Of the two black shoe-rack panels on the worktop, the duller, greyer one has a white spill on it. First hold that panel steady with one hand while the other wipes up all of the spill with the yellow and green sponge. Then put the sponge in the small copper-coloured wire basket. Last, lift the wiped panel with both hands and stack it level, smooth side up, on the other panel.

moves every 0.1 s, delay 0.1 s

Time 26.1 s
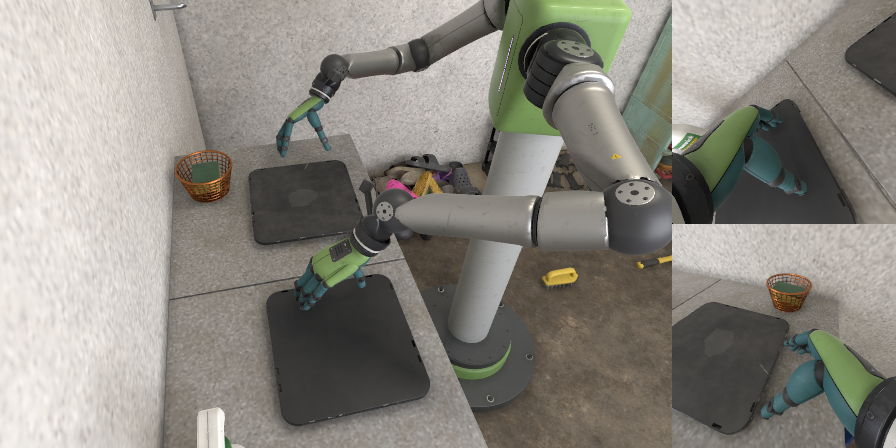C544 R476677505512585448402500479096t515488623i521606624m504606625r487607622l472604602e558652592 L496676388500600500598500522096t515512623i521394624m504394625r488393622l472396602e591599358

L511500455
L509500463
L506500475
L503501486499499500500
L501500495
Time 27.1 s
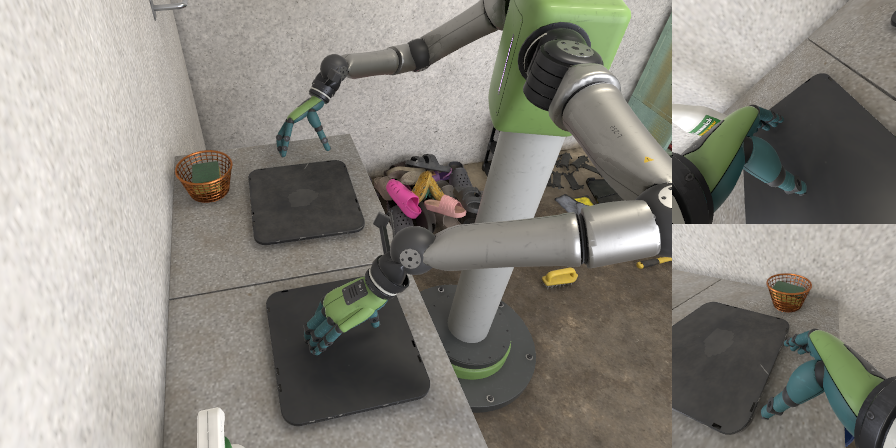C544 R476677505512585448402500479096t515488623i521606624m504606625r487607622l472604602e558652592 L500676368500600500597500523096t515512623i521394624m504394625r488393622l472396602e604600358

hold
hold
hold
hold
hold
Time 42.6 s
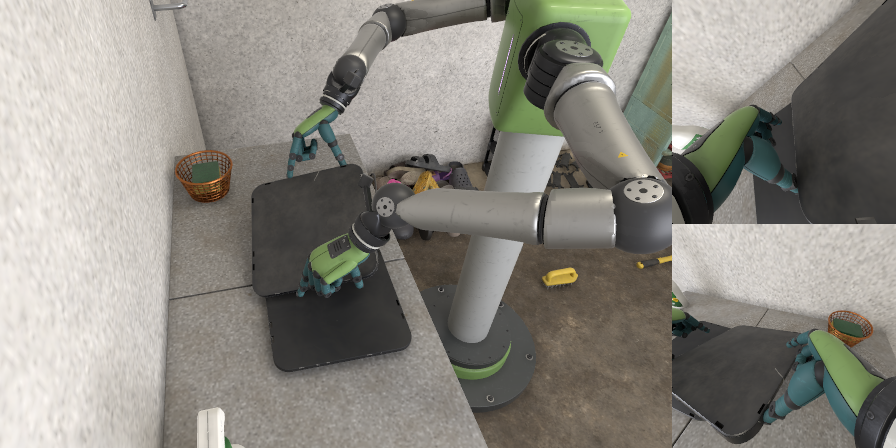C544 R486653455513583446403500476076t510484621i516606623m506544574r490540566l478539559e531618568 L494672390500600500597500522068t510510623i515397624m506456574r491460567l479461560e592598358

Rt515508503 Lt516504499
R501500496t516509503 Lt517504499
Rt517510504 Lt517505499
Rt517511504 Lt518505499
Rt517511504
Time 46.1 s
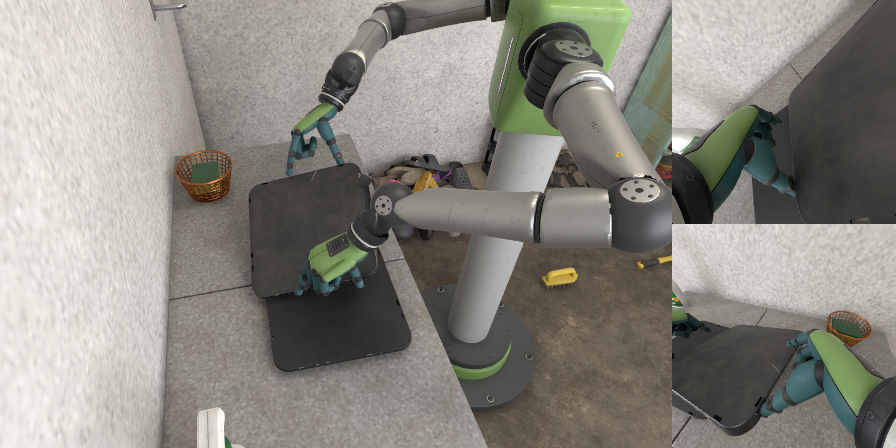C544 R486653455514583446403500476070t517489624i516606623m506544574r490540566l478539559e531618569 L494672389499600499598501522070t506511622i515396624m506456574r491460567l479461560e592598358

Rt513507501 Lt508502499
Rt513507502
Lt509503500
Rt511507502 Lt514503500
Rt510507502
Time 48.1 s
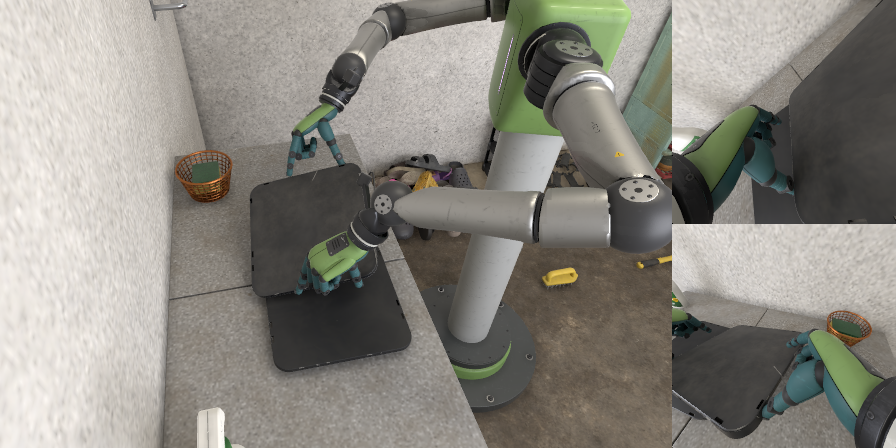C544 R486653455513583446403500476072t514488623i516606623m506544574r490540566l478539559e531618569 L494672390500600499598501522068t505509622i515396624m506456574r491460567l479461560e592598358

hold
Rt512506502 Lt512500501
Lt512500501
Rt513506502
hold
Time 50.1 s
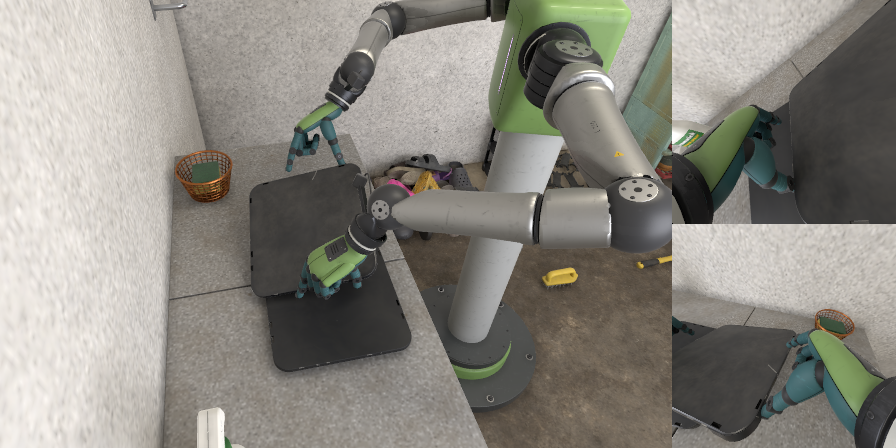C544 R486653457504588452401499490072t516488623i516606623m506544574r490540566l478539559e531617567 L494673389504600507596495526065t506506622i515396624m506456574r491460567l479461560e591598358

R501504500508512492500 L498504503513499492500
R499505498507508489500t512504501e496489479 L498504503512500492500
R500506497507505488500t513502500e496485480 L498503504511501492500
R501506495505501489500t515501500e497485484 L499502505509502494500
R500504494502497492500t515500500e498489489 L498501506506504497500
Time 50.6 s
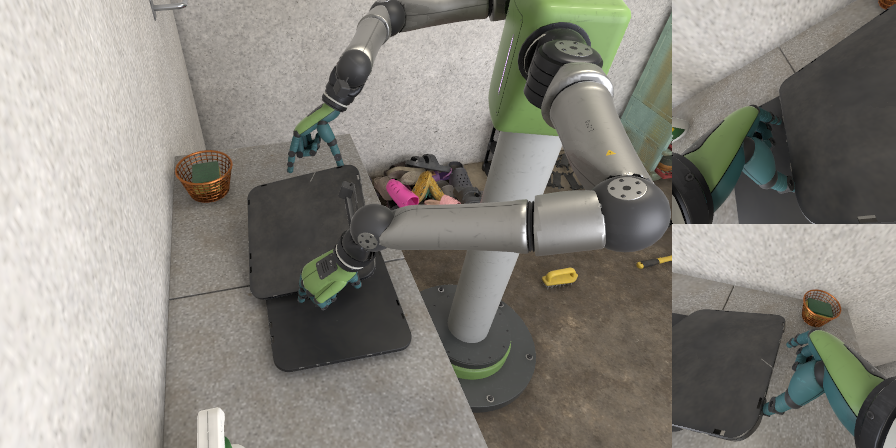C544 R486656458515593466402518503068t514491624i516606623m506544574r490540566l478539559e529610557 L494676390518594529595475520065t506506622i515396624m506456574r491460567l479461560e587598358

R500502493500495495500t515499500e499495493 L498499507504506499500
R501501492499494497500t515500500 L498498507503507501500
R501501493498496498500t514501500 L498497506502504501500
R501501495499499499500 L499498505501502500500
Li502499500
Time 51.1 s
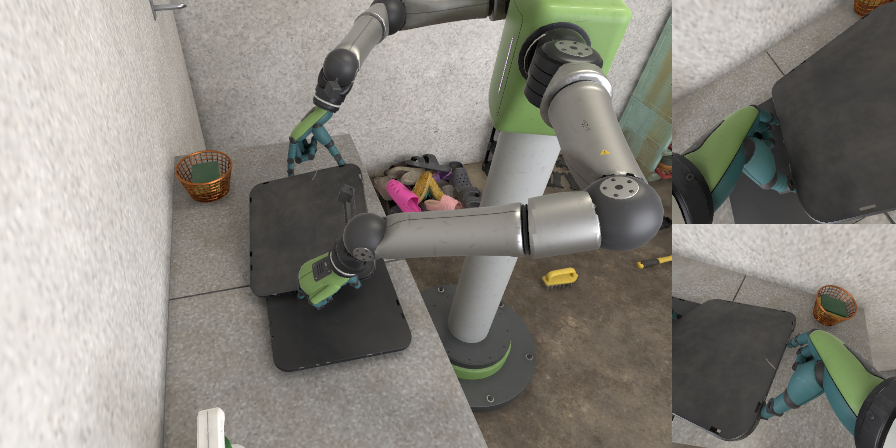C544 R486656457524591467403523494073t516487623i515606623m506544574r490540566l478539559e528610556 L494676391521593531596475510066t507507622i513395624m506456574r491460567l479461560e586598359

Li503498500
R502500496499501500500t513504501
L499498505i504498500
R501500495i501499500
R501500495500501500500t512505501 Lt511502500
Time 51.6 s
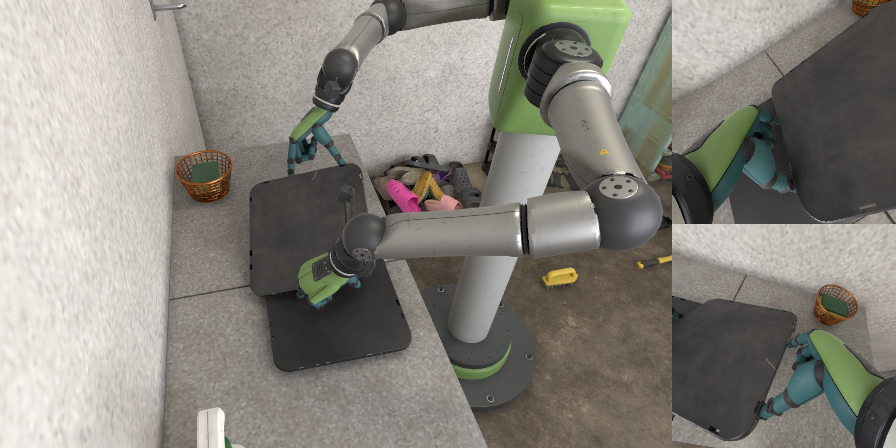C544 R486657457525591467403524493073t517487623i514606623m506544574r490540566l478539559e528610556 L494676391522593531596474509066t508506622i514394624m506456574r491460567l479461560e586598359

Ri502499500 Li504499500
hold
Rt512506501i502497501
Rt511507502i502495502
Rt510507502i502493503 Lt510503500
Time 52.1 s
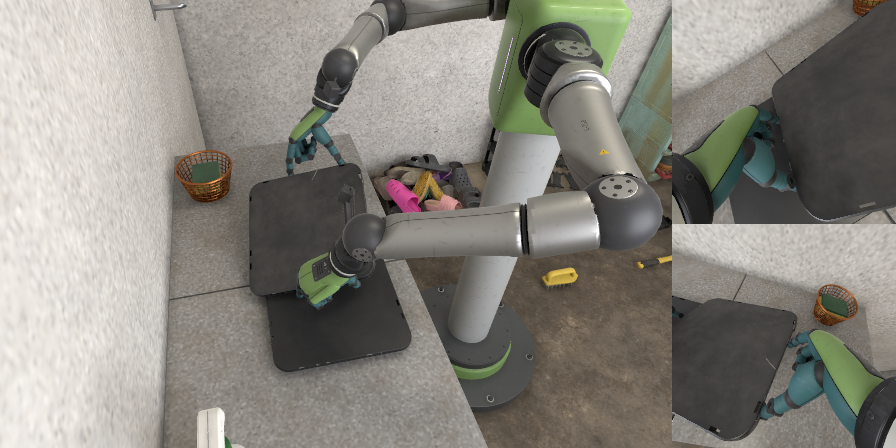C544 R486657457525591467403524493073t517487622i514605623m506544574r490540566l478539559e528610556 L494676391522593531596474509065t508505623i515394624m506456574r491460567l479461560e586598359

R502500495t509508502i503492503
Rt509508502i503491503
Rt508507502
Rt507507502i503493502
Rt506507502
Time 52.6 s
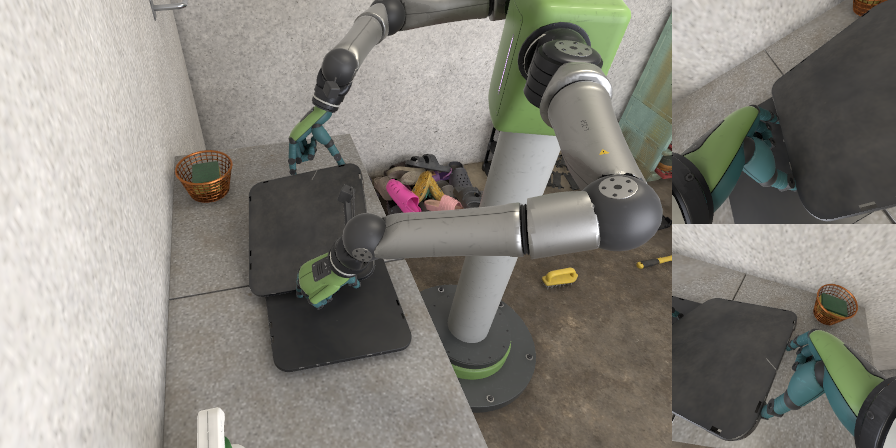C544 R486657457525591467403524494069t515488623i515599625m506544574r490540566l478539559e528610556 L494676391522593531596474509065t508505623i515394624m506456574r491460567l479461560e586598359

Rt505507501 Li502500500
Rt505506501
Rt505506501i504495501
Rt506504501
Rt506502500i504496501
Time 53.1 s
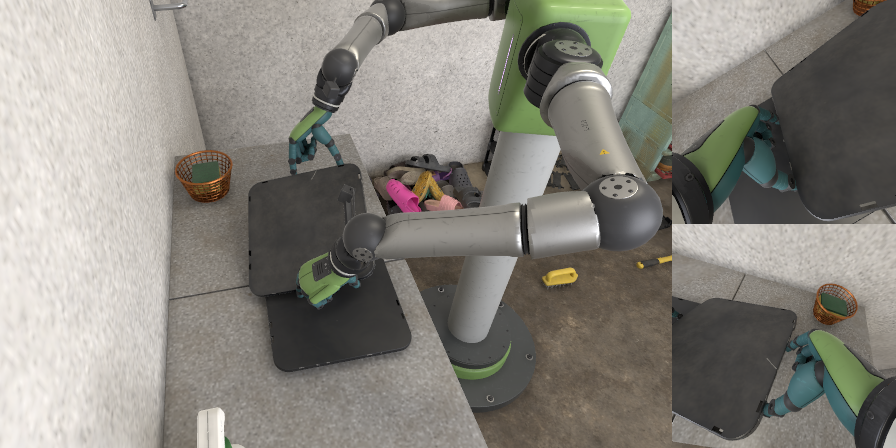C544 R486657457525591467403524495064t513491623i515597626m506544574r490540566l478539559e528610556 L494676391521593531596474509064t508505623i515395624m506456574r491460567l479461560e586598359

Rt506501500
Li503499500
Li503501500
hold
Ri503496501 Li503502501
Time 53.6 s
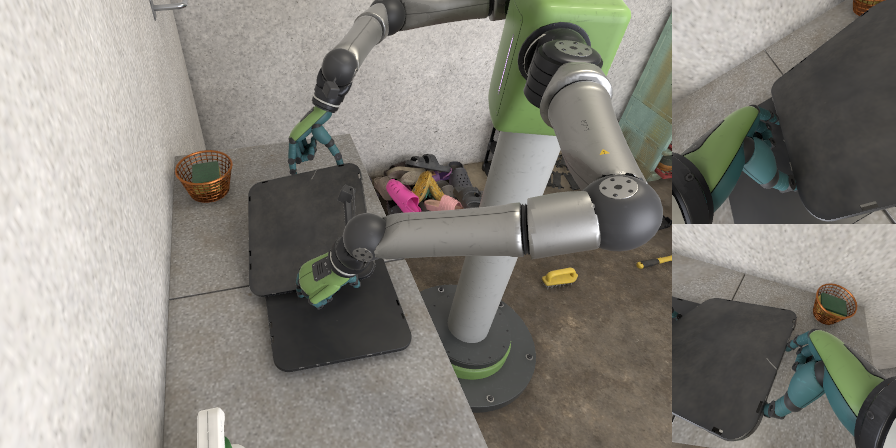C544 R486657457525591467403524495064t513491623i516597626m506544574r490540566l478539559e528610556 L494676391521593531596475509064t509505623i515397624m506456574r491460567l479461560e586598359

Li503502501
Ri503495501 Li502504502
Li502504502
Li502505501
Li503505501
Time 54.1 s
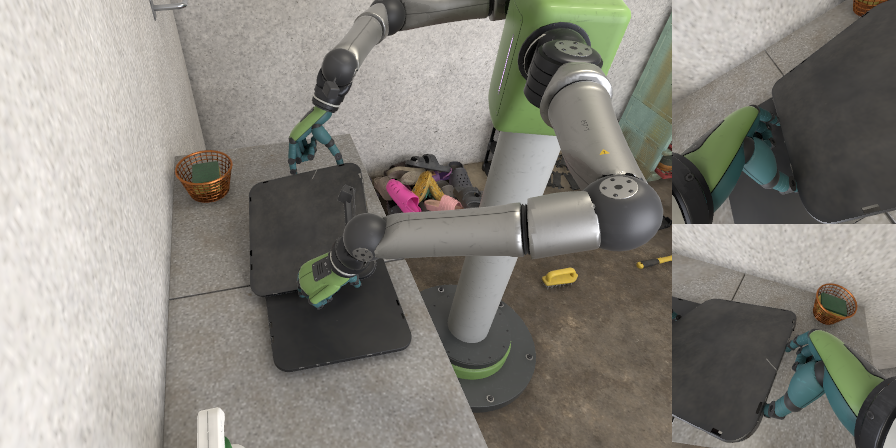C544 R486657457525591467403524495064t512490623i516596626m506544574r490540566l478539559e528610556 L494676391521593531596475510065t509507622i515398625m506456574r491460567l479461560e586598359

hold
Ri503496502
Li503503501
R502500494499498500500 L499497505501501500500i503504501
R502501494498497500500i503496501 L499497506501502501500
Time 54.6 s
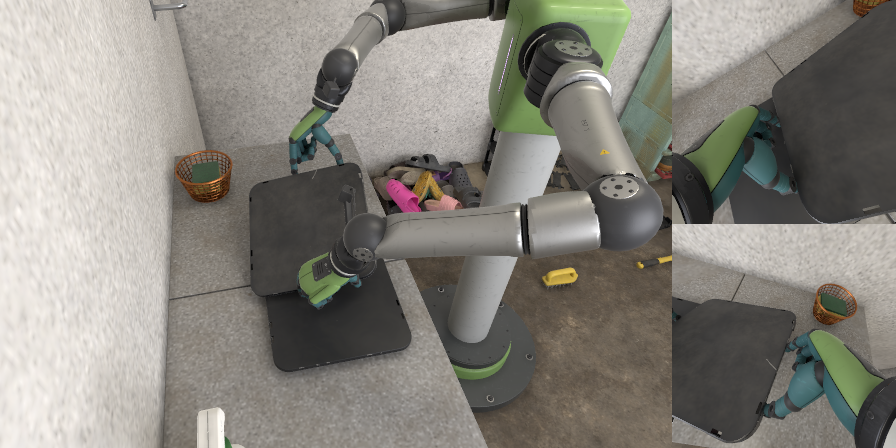C544 R486657457525591467403525494064t512490623i515596627m506544574r490540566l478539559e528610556 L494676391521593531596475509064t509508622i515402625m506456574r491460567l479461560e586598358

R503504494496497502500i503497500 L501496505498501502500i503505502
R503507495494496504500i504499500 L503494505495499504500t508500501
R504509495492496505500i504500500 L504492504494498505500i504505502
R504511495491496505500 L504491504493497505500
R504512493491496506500 L506492503493497505500t509499500
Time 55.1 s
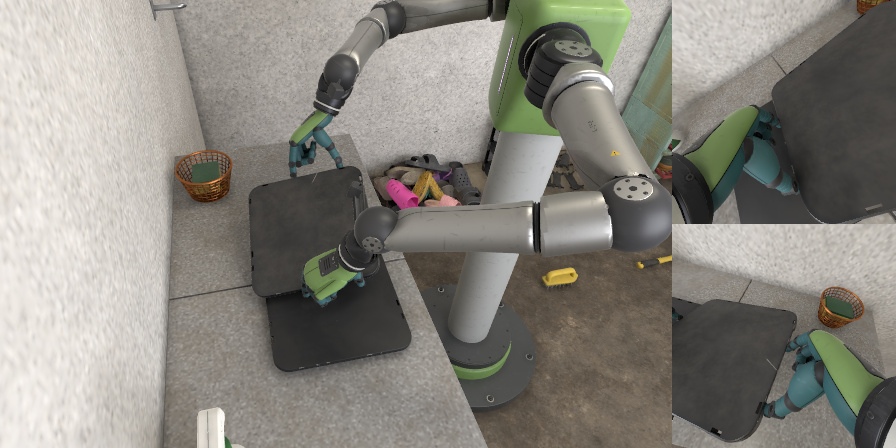C544 R486660457522589460403518487064t512491623i515597626m506544574r490540566l478539559e530615561 L495674390514596523597482514064t509509623i515402626m506456574r491460567l479461560e591598358

R505513491491495506500 L507493501492498506500i504504501
R507513487491495506500i505499501 L509494498492498505500
R508514485491496506500 L510495496493497505500i504503501e517504500
R508514484491496506500 L511496496493497505500e518505500
R508513484491496506500 L511497497493498505500i504502501
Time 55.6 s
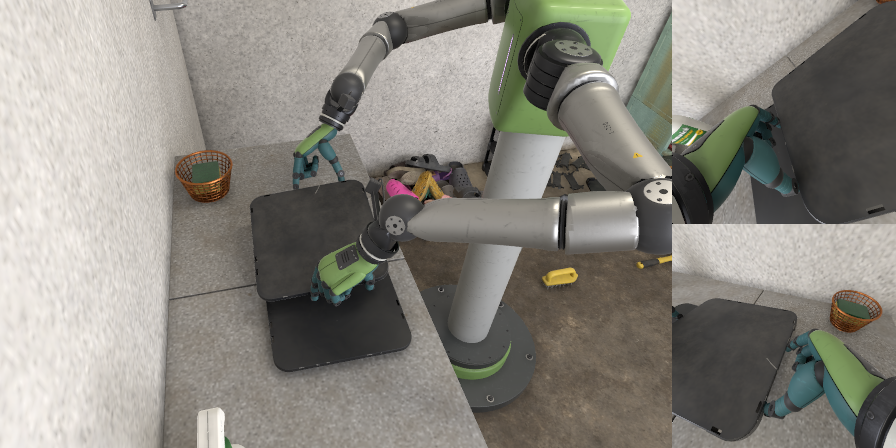C544 R487667454517585450402507479064t513491623i515597626m506544574r490540566l478539559e532623565 L500672386504599510597494522063t510508622i515403626m506456574r491460567l479461560e599598358

R507510485492496505500e505514498 L509498498494498504500
R506507487494497504500 L506498500496499503500
R505503490i505499500 L503498503498500501500i504502501
R504500492 Li505502501
R503499493498499501500 L499499505
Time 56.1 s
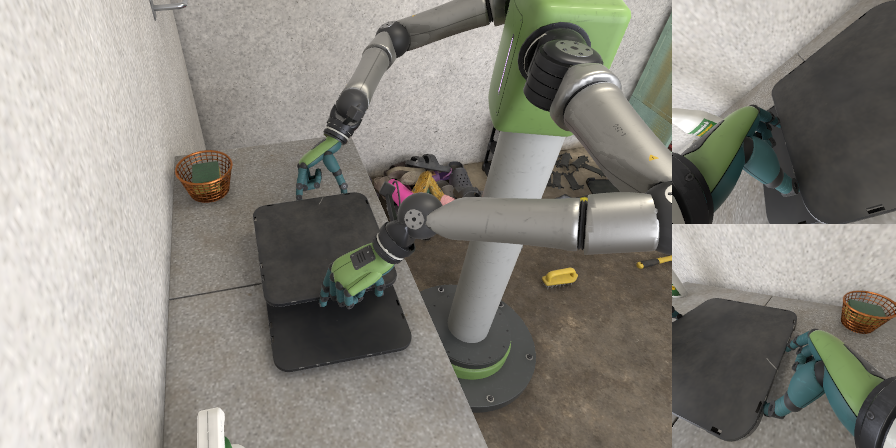C544 R488671450514581443403500475064t513491623i515597625m506544574r490540566l478539559e534629565 L503672383498600502597501525064t510508622i515402626m506456574r491460567l479461560e606599358

Li505502501
Ri505499501 Li504501500
hold
Ri505498501
Ri505497501
Li504501501
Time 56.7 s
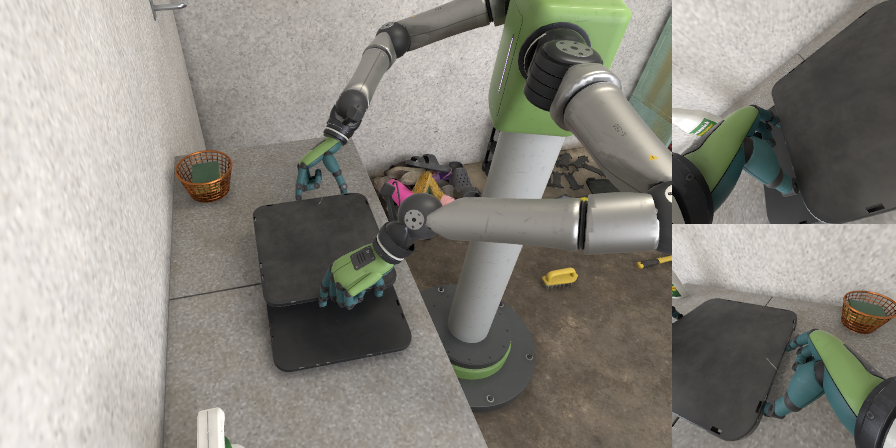C544 R488671450514581443403499476064t513491623i516597626m506544574r490540566l478539559e535630565 L503672383498600502597501525063t511507622i516402625m506456574r491460567l479461560e606599358

Ri504497501 Li504502501
hold
Ri504496501 Li504503501
hold
Li503503501
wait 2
Ri504496502
Li503503501
hold
Ri504496501
Ri504497500
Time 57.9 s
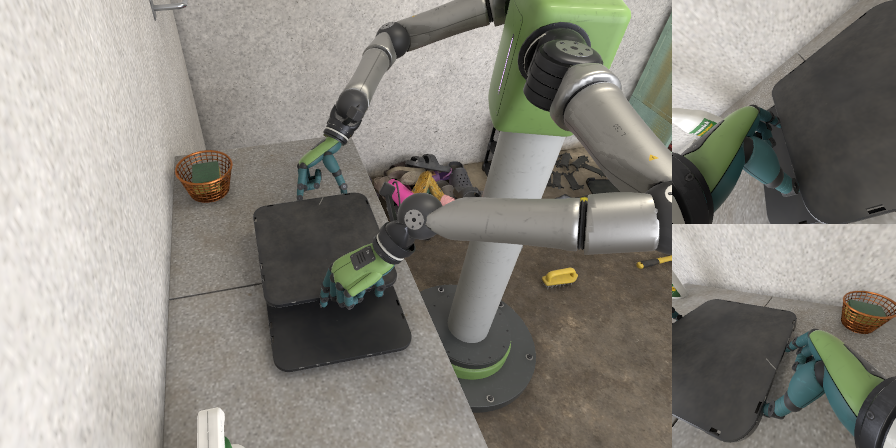C544 R488671450514581443403499476064t513491623i516596627m506544574r490540566l478539559e535630565 L503672383499600502597501525063t511508622i515403626m506456574r491460567l479461560e606599358

Ri504499500
Ri504500500
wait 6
Ri504498501
hold
hold
hold
hold
hold
R506500483i504499500 L502500496
R509502472 L504502484
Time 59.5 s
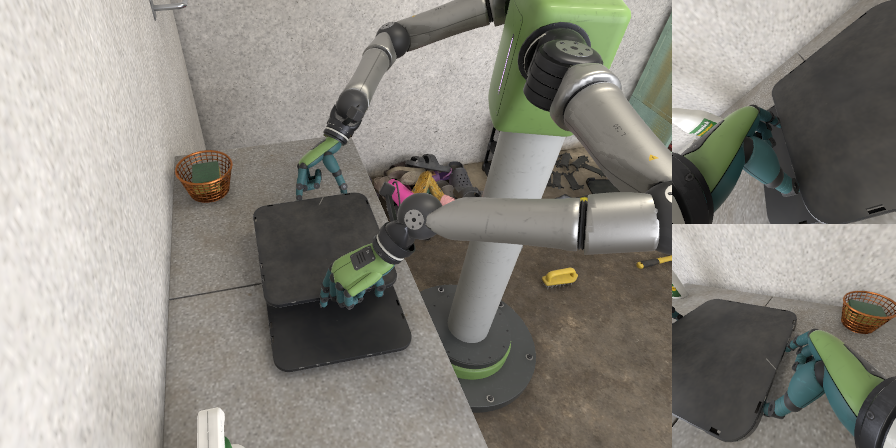C544 R488671450514581443403499475063t513491623i516596626m506544574r490540566l478539559e535630565 L503672383499600502597501525063t511508622i515403626m506456574r491460567l479461560e606599358

R512504463 L506504475500501500500
R512505461i503499501 L506504473e512500502
R512504461 L506504473e510500501
R512505463498500500500i503498501 L506505475e507499501
R510506468 L504506480500501499500e504498501
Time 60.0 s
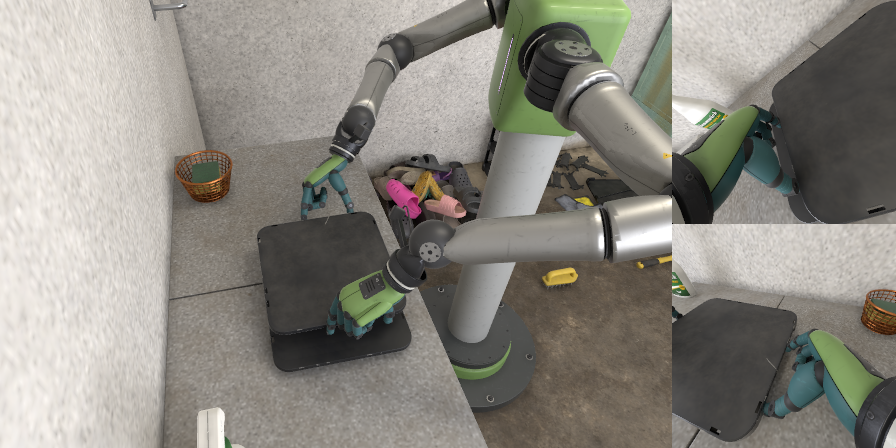C544 R493675434514581442403500475063t513491623i515596626m506544574r490540566l478539559e536633548 L507674366499600501597501525063t511508622i515403626m506456574r491460567l479461560e613598359

R508506474 L503507486
R506506480 L501508492500501500500
R506506485 L500507497
R505506490 L499507501
R504505492i504499501 L499506504i504502501
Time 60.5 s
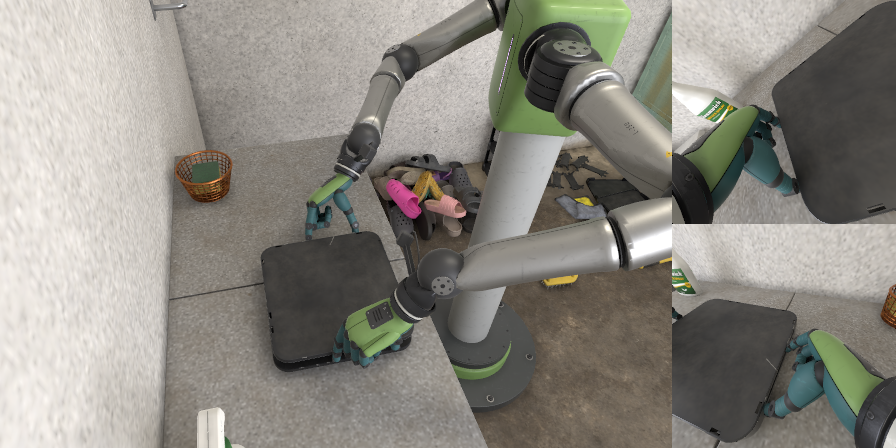C544 R495679426514580442403500476063t513491623i515596626m506544574r490540566l478539559e538635542 L509678358499600501597501524063t511508622i515403626m506456574r491460567l479461560e613598359

R503503493499499501500 L499504505
hold
Ri504499500 L498500506
Ri504500500
hold
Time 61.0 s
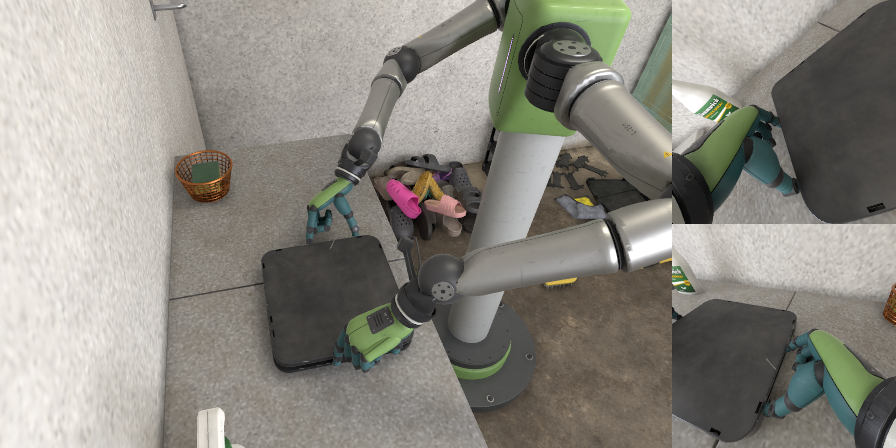C544 R495681425514580442403499476064t513491623i516596626m506544574r490540566l478539559e539636541 L510680358499600501597501524064t511508622i515402626m506456574r491460567l479461560e612598359

hold
hold
Li504502501
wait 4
Ri503500500 Li504502500
hold
Li504501500
Ri503499501 Li504501501
hold
Ri503498501 Li504502501
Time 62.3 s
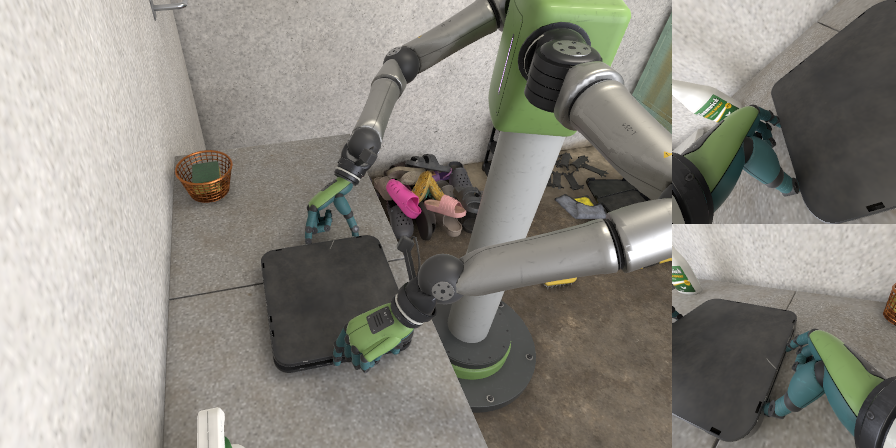C544 R495681425514580442403499476063t513492623i516597626m506544574r490540566l478539559e539636541 L510680358499600501597501524063t511507622i515402625m506456574r491460567l479461560e612598359

Li504503501
hold
Ri503499500 Li504503501
hold
Li504504501
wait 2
Ri503498501
Li504504502
Ri503497501
hold
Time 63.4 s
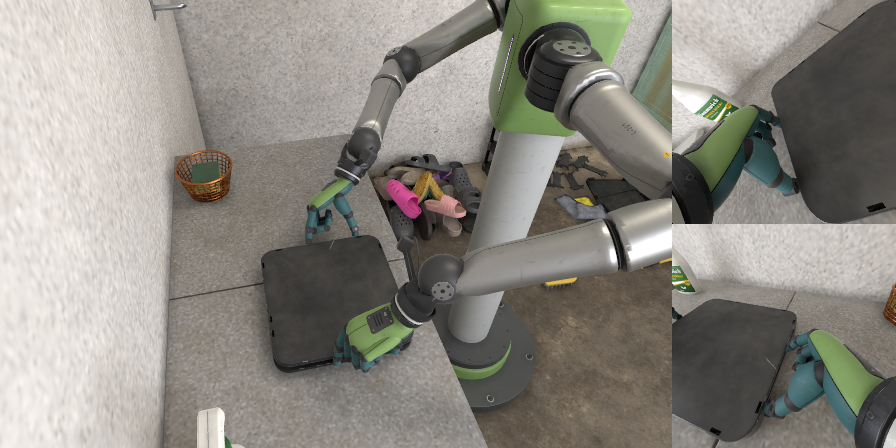C544 R495681425514580442403499476063t513491623i516597626m506544574r490540566l478539559e539636541 L510680358499600501597501524063t511508622i515402626m506456574r491460567l479461560e612598359

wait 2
Li504504501
Li504503501
hold
Ri503497501 Li504502500
R503499498e499498501 L499500501i504502500
R502499505e498498507 L500500494i504501500
R500500511i502497501e498500512 L502499488
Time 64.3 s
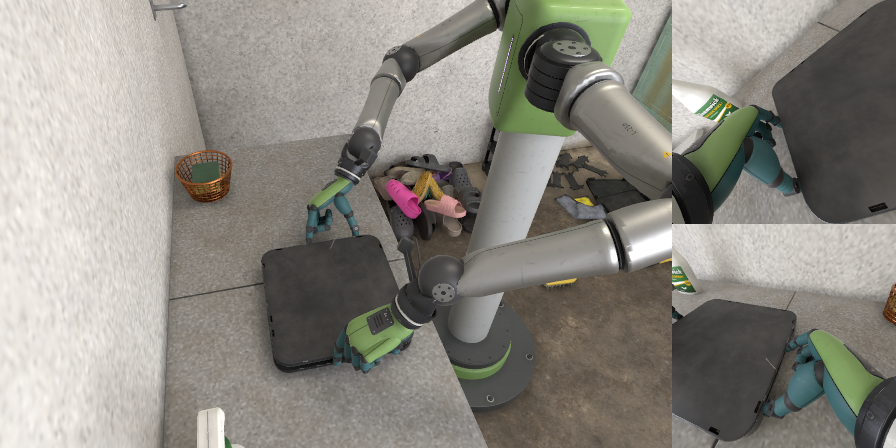C544 R495680426514580442403499475063t517492623i517595626m506544574r490540566l478539559e538636543 L510680357499600501597501524063t515508622i518404626m506456574r491460567l479461560e612598359

R497500517t501499500e498500517 L503499484i500498500
R495496523t498497500i499504499e496498522 L503494487t498503501i497493499
R494489526t497496500i498510497e495495526 L501487494t497504501i496492498
R493482531i497511497e494490531 L501484499
R493476535e494486535 L501483501
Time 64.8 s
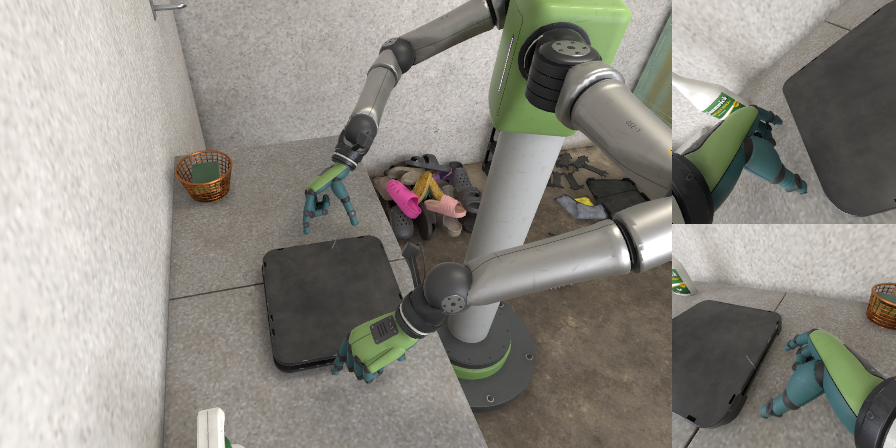C544 R493677437514580441403499475069t516488623i517600625m506544574r490540566l478539559e537635552 L511677352499600501597501524071t516512623i516396624m506456574r491460567l479461560e614597359

R493471535i499503499e494482536 L500483503
R493467534e495479534 L499483505i500499500
R493465533e496478532 L498486507499501500500
R494466531e498478530 L498490509
R495473525 L498495510499501499500
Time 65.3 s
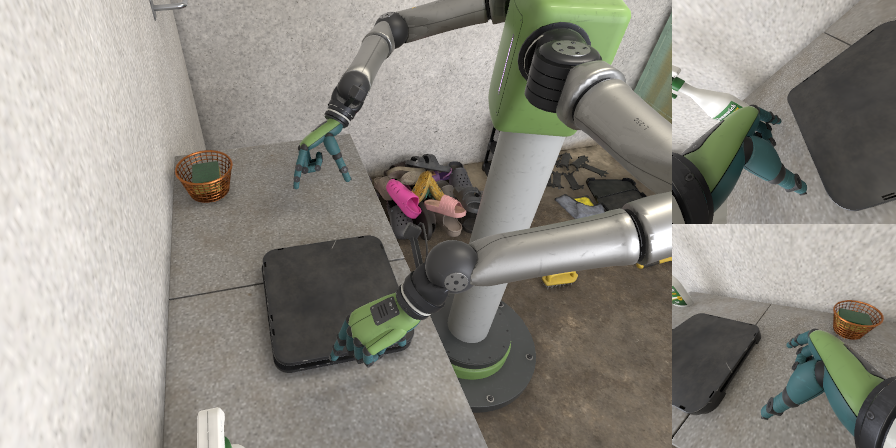C544 R488659458514580441403499476072t516488623i515605624m506544574r490540566l478539559e533623574 L510668355499600500597501523071t516512623i515395624m506456574r491460567l479461560e617596360

R496480518 L497498511
R498489510 L498500508
R499495504
hold
hold
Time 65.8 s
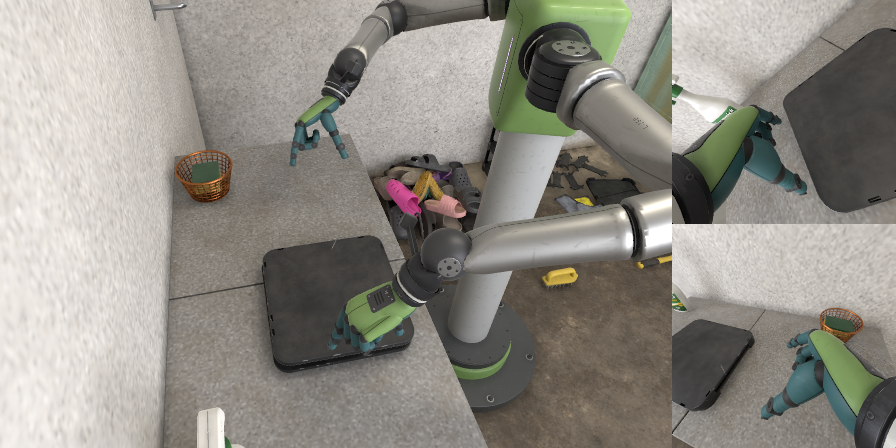C544 R487653463514580441403499475072t516488623i515605623m506544574r490540566l478539559e533619578 L509667358500600500597500522071t516512623i515396624m506456574r491460567l479461560e616596360

hold
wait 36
L495501512
L489502525500501500500
L485504535e482504497
L483504540e477506497
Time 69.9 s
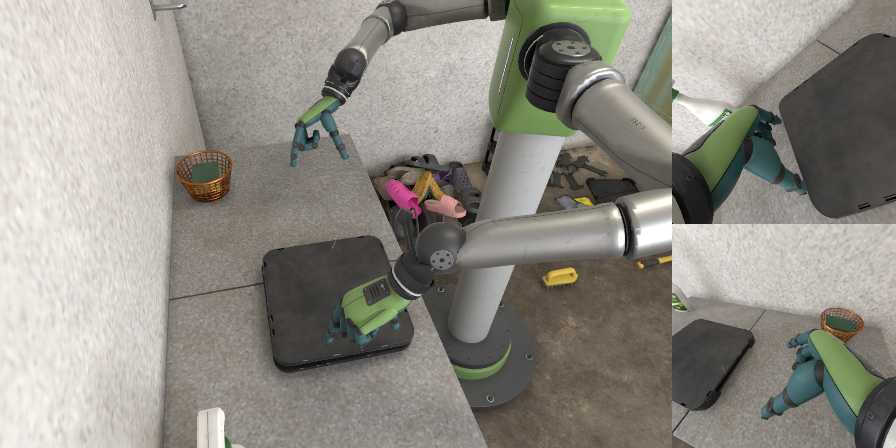C544 R487653463514580441403499475072t516488623i515605623m506544574r490540566l478539559e533619578 L506668365500600500598500521071t516512623i515396624m506456574r491460567l479461560e611597359

L482504542
L482504542
L483505541500501500500
L486506536
L491511523
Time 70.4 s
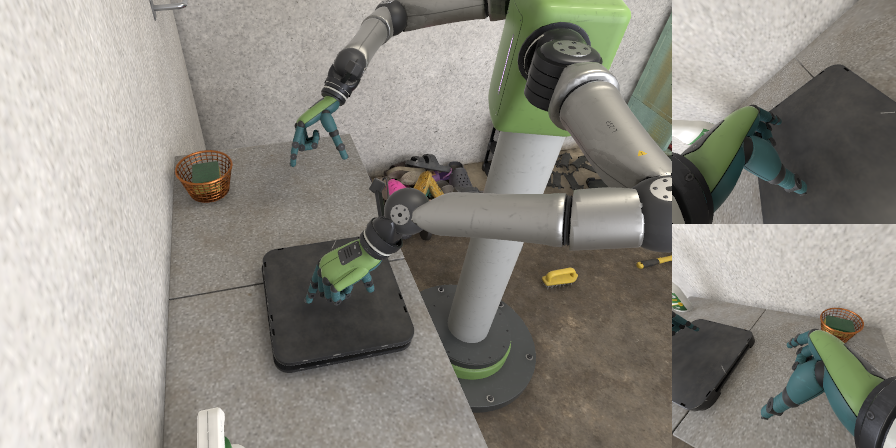C544 R487653463514580441403499475072t516488623i515605623m506544574r490540566l478539559e533619578 L497671387500600500598500521071t516512623i515396624m506456574r491460567l479461560e595597358

L495516510
L499516502
L500512499
L502507492
L505506483
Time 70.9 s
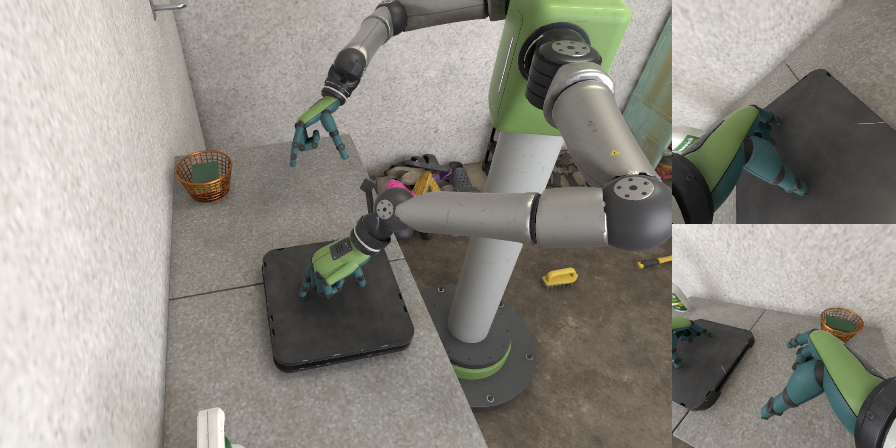C544 R487653463514580441403499475072t516488623i515605623m506544574r490540566l478539559e533619578 L495676391500600500598500521072t515513623i515396624m506456574r491460567l479461560e590597358

L506506477t498499500
L507505476t498498500i500498499
L507505477e514502500
L507506477t497498501i499498499e513503500
L506505477i499497499
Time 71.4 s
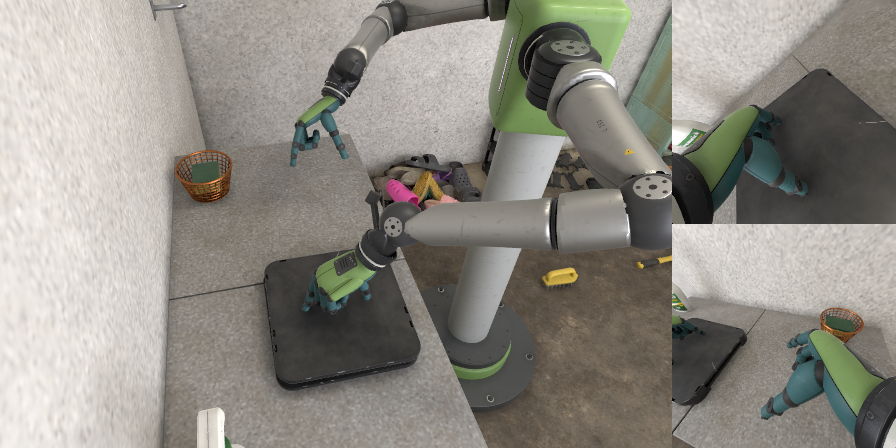C544 R487653463514580441403499475072t516488623i515605623m506544574r490540566l478539559e533619578 L497676382500600500598500521072t517513622i516396624m506456574r491460567l479461560e597597358

L506505476t497497501
L506506477
L506503480t497497500
L505492487
L505479494
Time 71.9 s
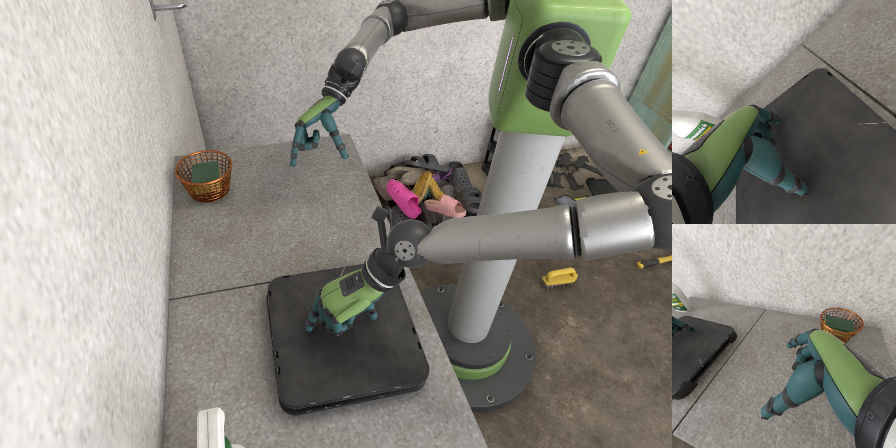C544 R487653463514580441403499475072t516488623i515605623m506544574r490540566l478539559e533619578 L500676372500600500598500521073t515512623i515393623m506456574r491460567l479461560e602597358

L510465497t501500500i500501500e523501502
L517459498t502502500e530502503
L521459497i500501500e531500505
L522462497e529499505
L518469498e522500505
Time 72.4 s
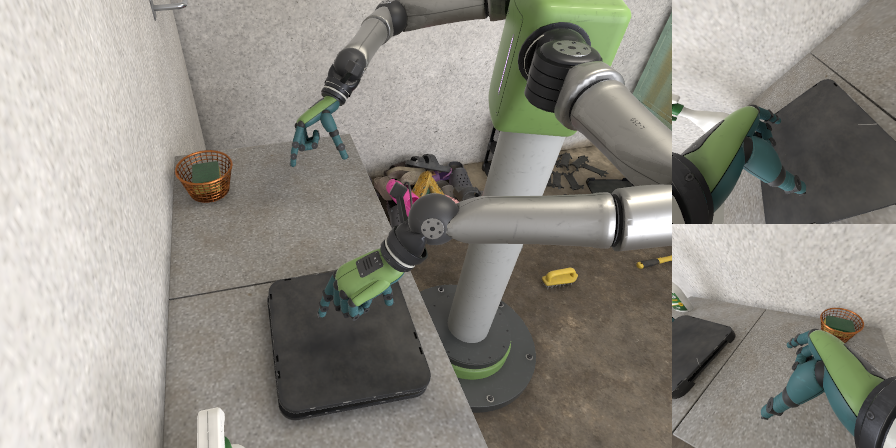C544 R487653463514580441403499475072t516488623i515605623m506544574r490540566l478539559e533619578 L507659369500600500598500521072t515512623i515394623m506456574r491460567l479461560e614597359

L512479499
L506489499
L502496499
hold
L500500500
